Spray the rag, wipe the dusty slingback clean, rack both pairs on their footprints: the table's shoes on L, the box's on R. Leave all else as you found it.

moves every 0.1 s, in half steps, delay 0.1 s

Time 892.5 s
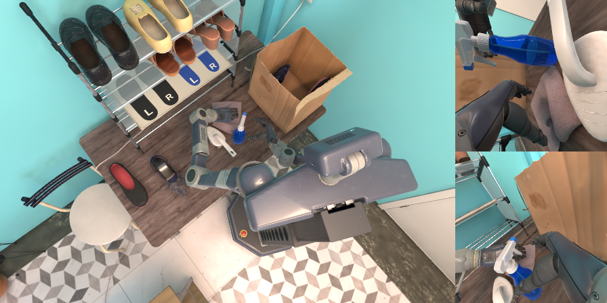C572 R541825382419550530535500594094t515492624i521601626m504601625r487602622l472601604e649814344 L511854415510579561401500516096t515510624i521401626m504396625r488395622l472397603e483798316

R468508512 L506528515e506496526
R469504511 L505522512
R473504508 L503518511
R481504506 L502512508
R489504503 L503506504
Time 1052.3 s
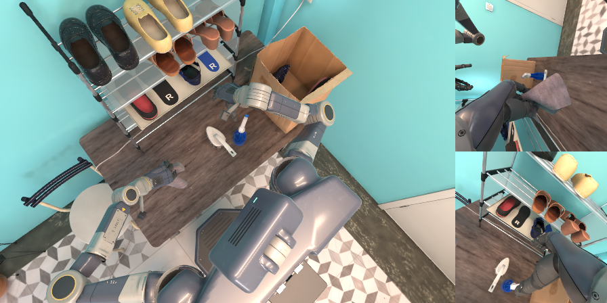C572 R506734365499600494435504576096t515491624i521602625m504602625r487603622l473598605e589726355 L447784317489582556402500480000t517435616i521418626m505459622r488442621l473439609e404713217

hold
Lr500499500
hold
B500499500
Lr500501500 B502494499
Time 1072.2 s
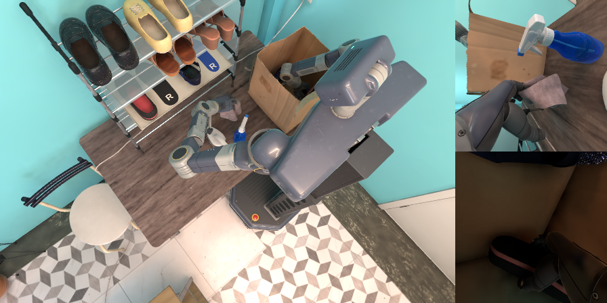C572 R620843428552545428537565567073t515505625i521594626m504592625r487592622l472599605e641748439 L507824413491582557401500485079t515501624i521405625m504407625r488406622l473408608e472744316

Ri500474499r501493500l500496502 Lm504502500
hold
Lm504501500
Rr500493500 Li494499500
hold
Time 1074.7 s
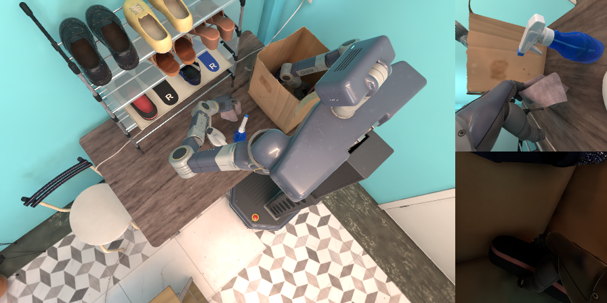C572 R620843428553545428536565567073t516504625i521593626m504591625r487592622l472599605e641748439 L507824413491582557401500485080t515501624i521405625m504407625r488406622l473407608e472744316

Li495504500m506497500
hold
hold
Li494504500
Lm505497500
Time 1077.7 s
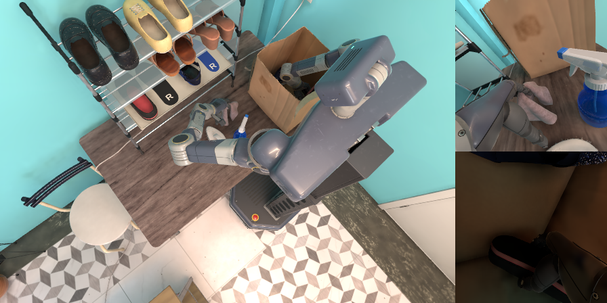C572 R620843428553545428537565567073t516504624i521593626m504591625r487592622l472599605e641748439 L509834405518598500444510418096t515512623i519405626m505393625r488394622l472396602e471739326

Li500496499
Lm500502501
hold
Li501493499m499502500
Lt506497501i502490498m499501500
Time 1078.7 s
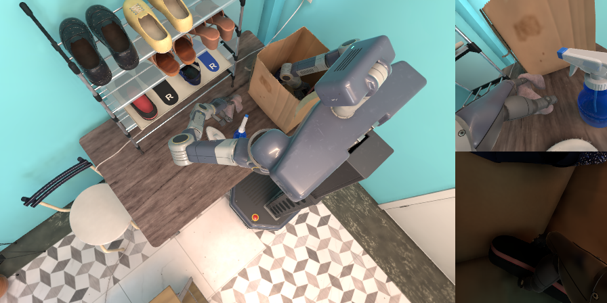C572 R620843428553545428537565567073t515504624i521593626m504591625r487592622l472599605e641748439 L509834405518598500444510418062t576433599i532361602m506351606r481365607l461385594e471739326

Lt496483489i502493491m500492491r496487486l490493490
Lt495493497l493495492
Lt497497498
hold
hold
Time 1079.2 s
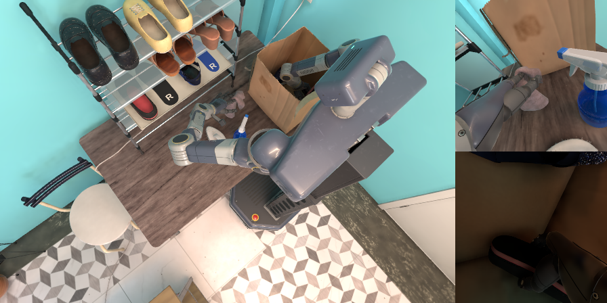C572 R620843428553545428537565567073t515504624i521593626m504591625r487592622l472599605e641748439 L509834405518598500444510418048t568413587i534355595m506343597r477352593l450376582e471739326

hold
hold
hold
hold
hold
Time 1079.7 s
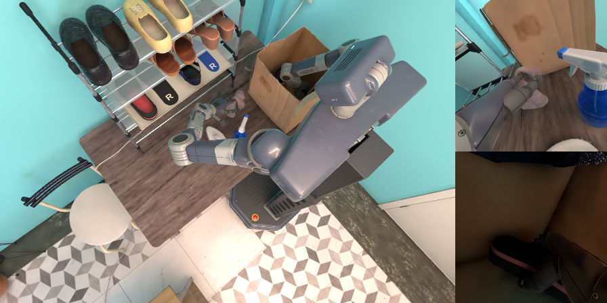C572 R620843428553545428537565567073t515504624i521593626m504591625r487592622l472599605e641748439 L509834405518598500444510418049t568413586i534355595m506343597r477352593l450376582e471739326

hold
hold
hold
hold
hold
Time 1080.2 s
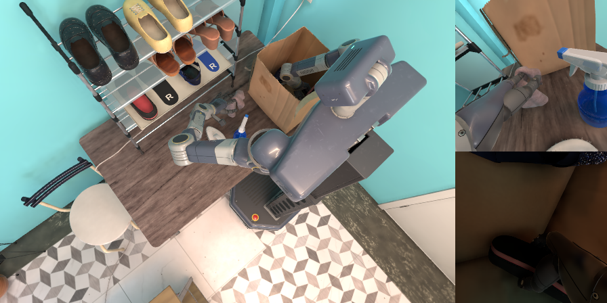C572 R620843428553545428537565567073t515504624i521593626m504591625r487592622l472599605e641748439 L509834405518598500444510418049t568413586i534355595m506343597r477352593l450376582e471739326

hold
hold
hold
hold
hold
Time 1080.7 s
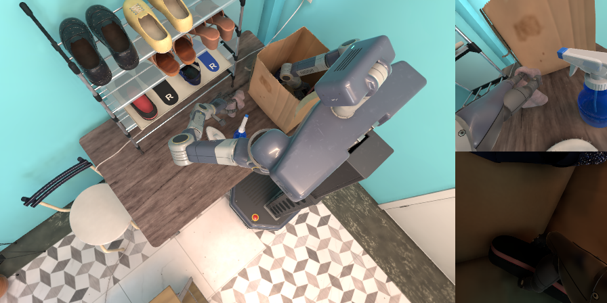C572 R620843428553545428537565567073t515504624i521593626m504591625r487592622l472599605e641748439 L509834405518598500444510418049t568413586i534355594m506343597r477352593l450376582e471739326

hold
hold
hold
hold
hold
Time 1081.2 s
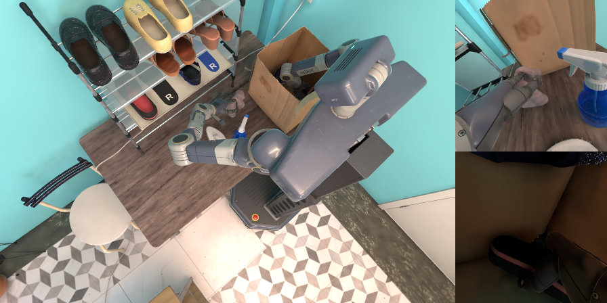C572 R620843428553545428537565567073t515504624i521593626m504591625r487592622l472599605e641748439 L509834405518598500444510418049t568413586i534355594m506343597r477352593l450376582e471739326

hold
hold
hold
hold
hold
L496494495494504511500
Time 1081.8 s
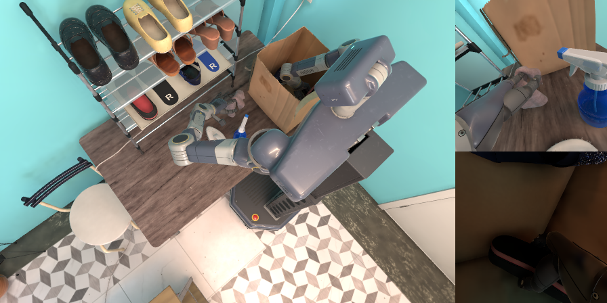C572 R620843428553545428537565567073t515504624i521593626m504591625r487592622l472599605e641748439 L509834405518598500444510418049t568413587i534355594m506343597r477352593l450376582e471739326

L489490494485506524500
L484486496479508534500
L482484495478512540500e520390614
L481482494476512544500e544396615
Ri501474499l501498501 L479482493476510544500e554424598
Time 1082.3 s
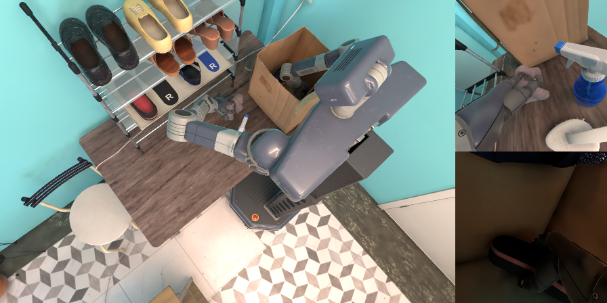C572 R620843428553545428537565567073t515504624i521593626m504591625r487592621l472599605e641748439 L503831403485597480439475425049t569413586i534355594m506343597r477352593l450376582e474714352

L479484493478510540500e549454568
L481488492478510536500e538480548
L485490494485506528500e524492527
L490494497490502518500e515498515
L496496498496502507500e509502509
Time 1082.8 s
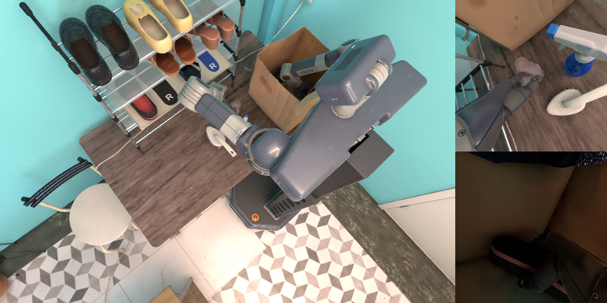C572 R620843428553545428537564567073t515504624i522593626m504591625r488591621l473599605e641748439 L497828402457584467445447435049t569413586i534355594m506343597r477352593l450376582e483707364

Le503504504
hold
L500500496500500500500
hold
hold
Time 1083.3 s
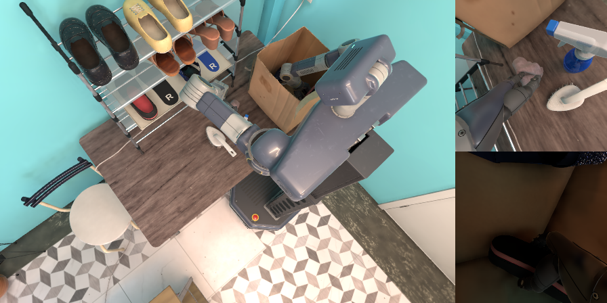C572 R620843428553545428537564567073t515504624i522593626m504591625r488591621l473599605e641748439 L497827402455583466445445437049t569413586i534355594m506343597r477352593l450376582e484706364

hold
hold
hold
hold
L498484495e487496486
L496466491e474490472
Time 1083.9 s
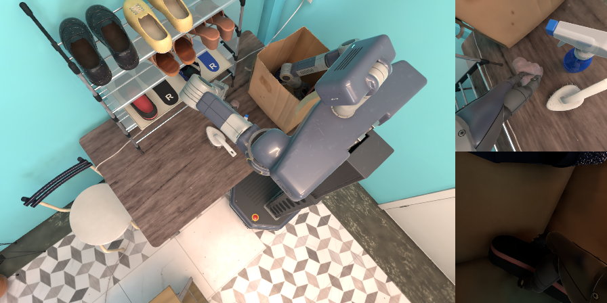C572 R620843428553545428537564567073t515504624i522593626m504591625r488591621l473599605e641748439 L497827401456583466445445437049t569413586i534355594m506343597r477352593l450376582e482706363

L493450487e467484461
L492440482e462480452
L489434478e464476449
L493436476e467482448
L495452479e474492456
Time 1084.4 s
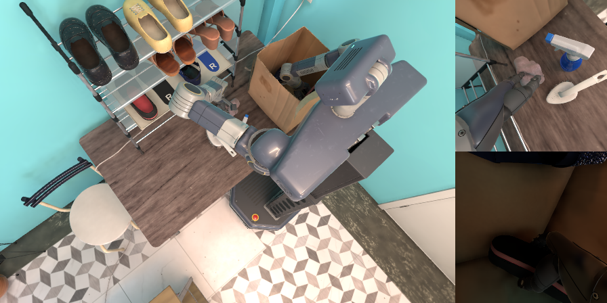C572 R620843428553545428537564567073t515504624i522593626m504591625r488591621l473599605e641748439 L494812397455583467445445436049t569413586i534355594m506343597r477352593l450376582e473700350

L497470485e485498473
L500486491
hold
Rt501548489i499474499r500492501l499498501 L501500498
hold
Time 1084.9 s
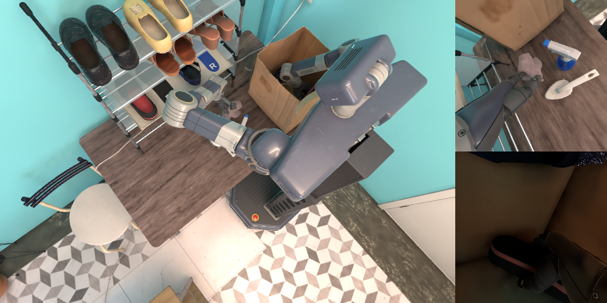C572 R620843428553545428537564567073t515504624i522593626m504591625r488592622l473599605e641748439 L494806395456583467445445437049t569413586i534355594m506343597r477352593l450376582e471699346

hold
Rr500493500
hold
hold
hold
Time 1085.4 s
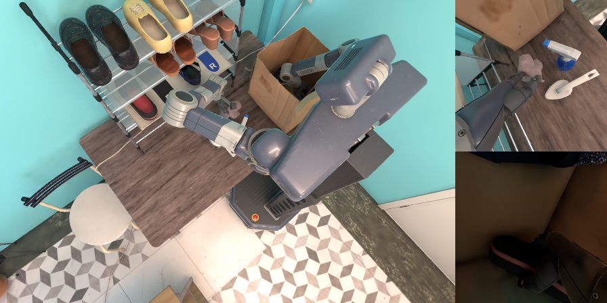C572 R620843428553545428537565567073t515504624i521593626m504591625r487591622l472599605e641748439 L494806395456583466445445437049t569413586i534355594m506343597r477352593l450376582e471699346

hold
hold
hold
hold
hold
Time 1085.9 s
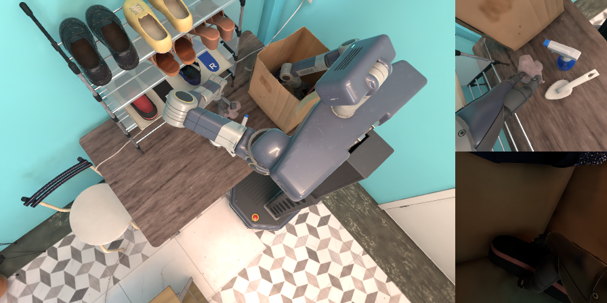C572 R620843428553545428537565567073t515504624i521593626m504591625r487591622l472599605e641748439 L494806395456583466445445437049t569413586i534355594m506343597r477352593l450376582e471699346

hold
hold
hold
hold
hold
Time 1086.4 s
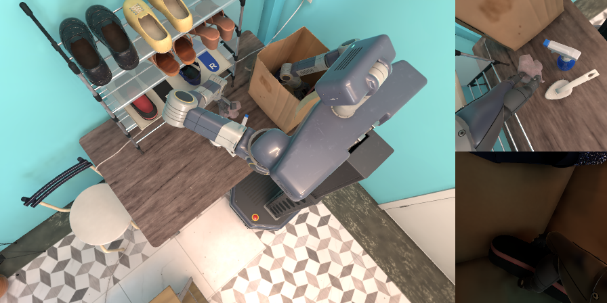C572 R620843428553545428537565567073t515504624i521593626m504591625r487591622l472599605e641748439 L494806395456583466445445437049t569413586i534355594m506343597r477352593l450376582e471699346

hold
hold
hold
hold
hold
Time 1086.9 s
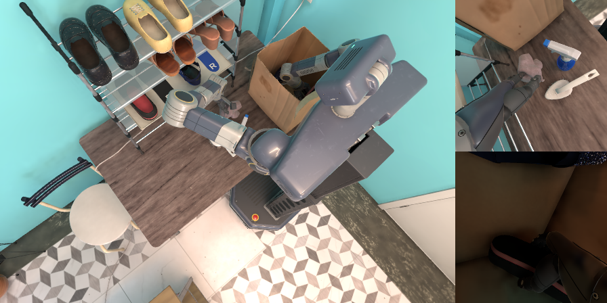C572 R620843428553545428537565567073t515504624i521593626m504591625r487591622l472599605e641748439 L494806395456583466445445437049t569413586i534355594m506343597r477352593l450376582e471699346

hold
hold
hold
hold
hold
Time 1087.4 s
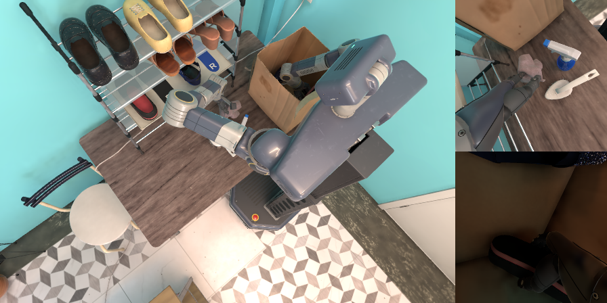C572 R620843428553545428537565567073t515504624i521593626m504591625r487591622l472599605e641748439 L494806395456583466445445437049t569413586i534355594m506343597r477352593l450376582e471699346

hold
hold
hold
hold
hold
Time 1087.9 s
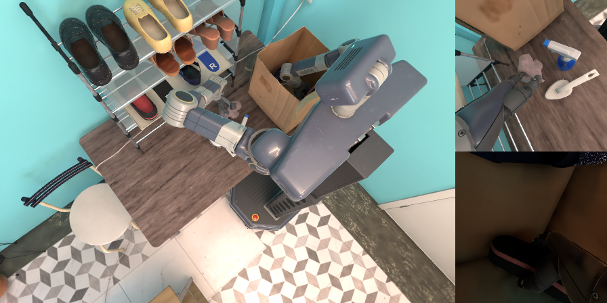C572 R620843428553545428537565567073t515504624i521593626m504591625r487591622l472599605e641748439 L494806395456583466445445437049t569413586i534355594m506343597r477352593l450376582e471699346

Lt504507505i498503504m500505507r500501501
Lt504534522i491514515m498541527r502519517l502506507
Lt484566536i485528524m498590518r507569525l509534522
Lt451580530i487532521m501600472r511599493l522571510
Lt447563514i491522511m503563450r510578454l525573471
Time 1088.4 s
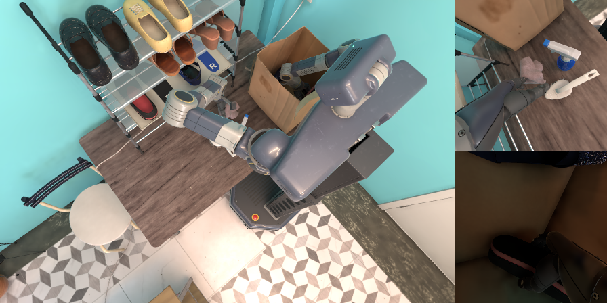C572 R620843428553545428537565567073t515504624i521593626m504591625r487591622l472599605e641748439 L494806395456583466445445437050t553476624i519384620m504437613r486426616l465417604e471699346

Lt465536500i496510504r504534454l514545459
hold
Lt494506498m500501496r500501493l503500490
Lt496502499r500500495
Lm500500499
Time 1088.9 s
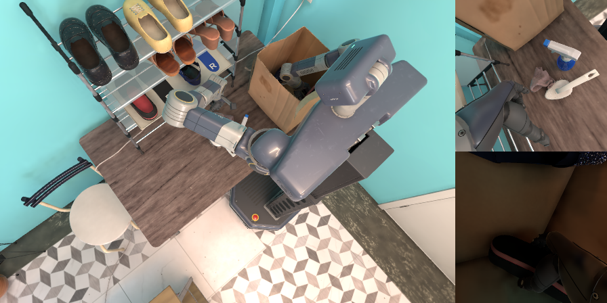C572 R620843428553545428537565567073t515504624i521593626m504591625r487591622l472599605e641748439 L494806395456583466445445437071t516512623i515395624m506457575r490460568l479461561e471699346

R499494497 L501508498500504500500l500500499
R497482496 L503528504501518503500e497538501
R490466497500502500500e504494505 L507548508502532505500e497568501
R484450500502504501500e506478510 L508566511502542505500e501584503
R478440502504506502500e506470515 L506578515502550505500e508592502
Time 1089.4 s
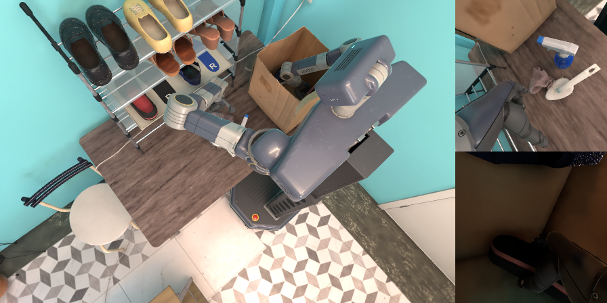C572 R619838428552545427537565567073t516505624i521594626m504591625r487592622l472599605e643745440 L495814397449582475437444447071t515512623i515395624m506456574r490460566l478461560e471711347

R471432507504510502500t500548490l501498501 L506584515502552505500e514584503
R467426510503512504500 L507580513503548504500e522564514
R466422511504512505500 L506576510503542504500e524552518
R468420512504510505500 L505570507503532504500e523562504
R473416512505506507500 L504564505502520501500e522564494
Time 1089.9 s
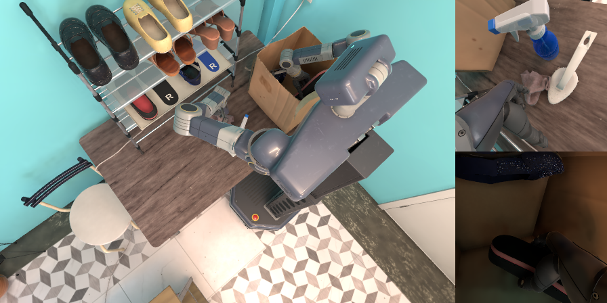C572 R609816431542551425541563566073t515504624i521593626m504591625r487592622l473599605e646736444 L496839403439579502422441480071t515512623i515395624m506456575r490460566l478461560e477731349

R477412513507502508500e505440521 L502558501502510501500
R481410510507496508500e501418528 L503552499502504501500
R485406510506492510500e499412522 L503542499
R487406511508490511500e501410514 L501528498
R487406511508490511500e504404509 L502516501
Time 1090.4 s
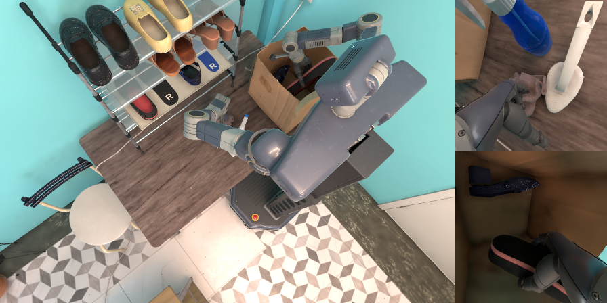C572 R604794435540559430533562571073t515504624i521593626m504591625r487592622l473599605e648714449 L496851404439579505421440484071t515512623i515395624m506456575r490460566l478461560e482741350

R488404509507490513500e508416498 L508506507501502498500
R487404511507488513500e505414491 L514502517500504500500i500497499
R487406511508490511500e505420487 L520504527500506500500i500495498
R487408511506490510500e513452484 L526502532498506499500i500494498
R490412510506490510500e519482485 L528502536499506497500i499492497
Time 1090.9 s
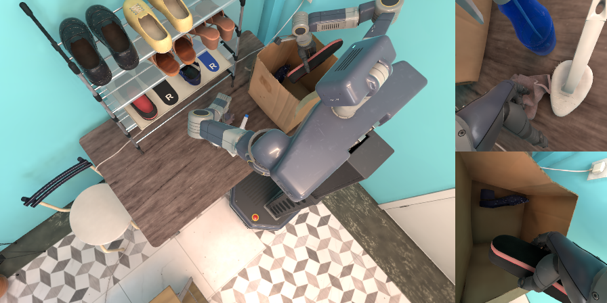C572 R600765439539570440517559579073t515504624i521593626m504591625r487592622l473599605e652693446 L500853410441580507420442487069t515512623i516399625m506456575r490460566l478461560e487743354

R492426510507492508500e516500491 L529502534501506498500
R494450506503494506500e509506496 L525502530500506500500i499492497
R496470500e502510501 L520496522i500492497
R496486498500500500500e498508504 L510480510i500491497
R498496499 L503460499i501493497
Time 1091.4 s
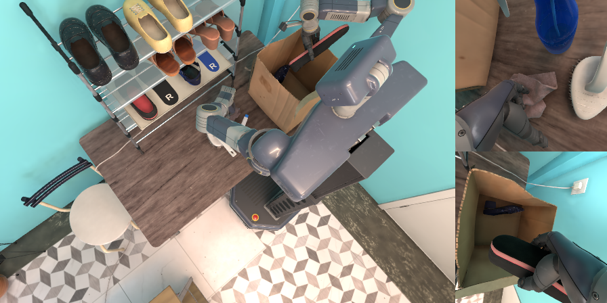C572 R599753441538573444510557581073t515504624i521593626m504591625r487592622l473599605e655694444 L506851417442581509419443491073t515512623i515391622m506456575r490460566l478461560e492744359

R499498497 L498438495i501498499
L500424491i500502501
L498412487500500500500i500502501
L497406485
L495402484i500501500
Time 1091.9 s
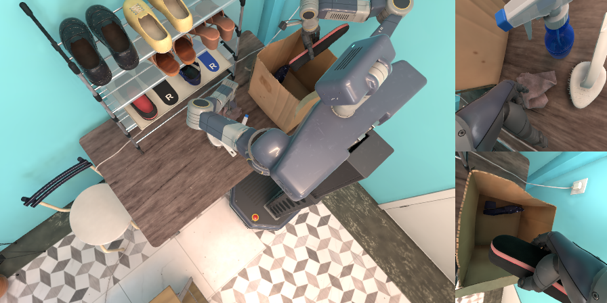C572 R599753441538573443510558581073t515504624i521593626m504591625r487592622l473599605e655694444 L505829415442581510419443490072t515512623i515393623m506456575r490460566l478461560e481729357

L494402481
L496408482
L496422486
L497444489
L498468492
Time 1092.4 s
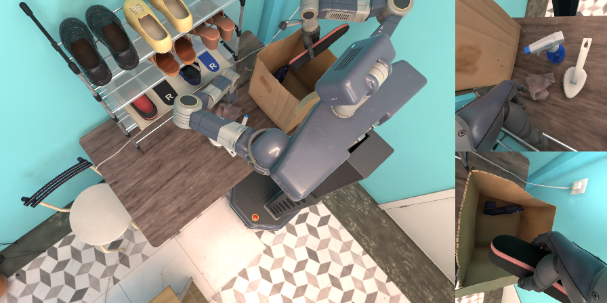C572 R599753441538573443510558581073t515504624i521593626m504591625r487592622l473599605e655694444 L504807411442581510419443490072t515512623i515394623m506456575r490460566l478461560e474714351

L498486495
hold
L501500498
hold
hold
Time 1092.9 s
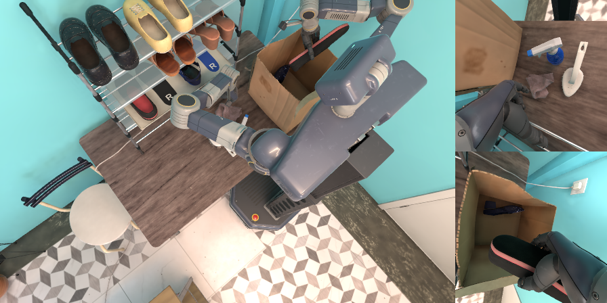C572 R599753441538573444510557581073t515504624i521593626m504591625r487592622l473599605e655694444 L504806411442581509419443491072t515512623i515394623m506456575r490460566l478461560e473713351

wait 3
Lm500500501
Li502500500m499498515r500501506l501500502
Li504500501m498484537r499495532l502504516
Li505500501m498451546r496464553l498485541
Lm499443531r496438544l493450543
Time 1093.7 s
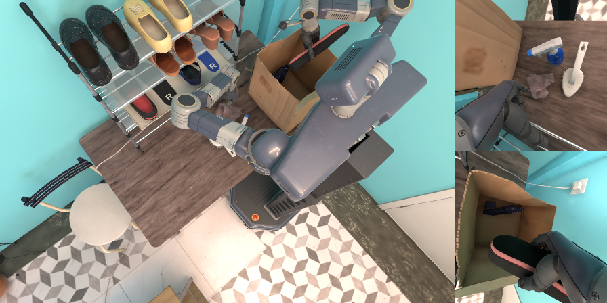C572 R599753441538573444510557581073t515504624i521593626m504591625r487592622l473599605e655694444 L504806411442581509419443491076t515512623i518394624m505448605r490460590l480465572e474713351

Lm500462510r497446519l492438523
Rt500548489i500473499r501493500l500499500 Lm500481500r502473501l494455500
Lr502487498l499481494
Ll500492496
Rl500498501
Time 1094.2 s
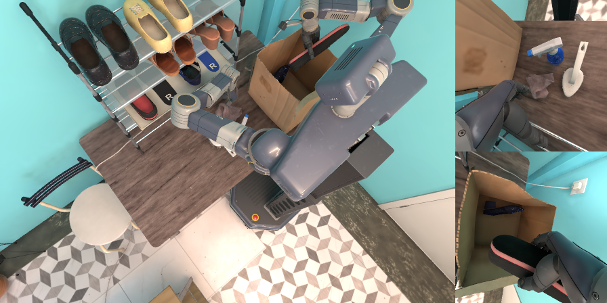C572 R599753441538573444510557581073t515504624i522593626m504591625r488592622l473598605e655694444 L504806411442581509419443491096t515512623i521394624m504394625r488394622l472398604e474713351

hold
hold
hold
hold
hold
hold
hold
hold
hold
hold
hold
hold
hold
hold
hold
hold
hold
hold
hold
hold
hold
hold
hold
hold
hold
hold
hold
hold
hold
hold
hold
hold
hold
Rt501548489l500499500
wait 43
